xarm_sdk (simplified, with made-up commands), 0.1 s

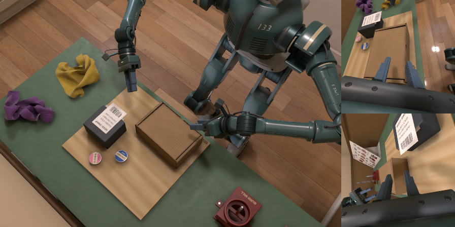R 515 -215 131, 55 69 -48, 5 -60 -80, 28. L 470 74 144, 24 -72 -65, -88 12 -46, 36. Base. Camera 957 352 1290, -35 -29 -89, -67 74 2
right.set_servo_cartesian([515.4, -214.8, 130.6, -121.0, -21.1, -26.3])
right.set_gripper_position(219)
left.set_servo_cartesian([469.5, 74.2, 143.5, -144.6, -37.3, -121.2])
left.set_gripper_position(278)
base.move(0.0, 0.0, 0.0)

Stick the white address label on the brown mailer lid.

right.set_servo_cartesian([517.8, -220.5, 125.3, -119.4, -16.4, -35.4])
left.set_servo_cartesian([469.2, 74.4, 143.3, -144.6, -37.2, -121.3])
base.move(0.1, 0.0, 0.0)
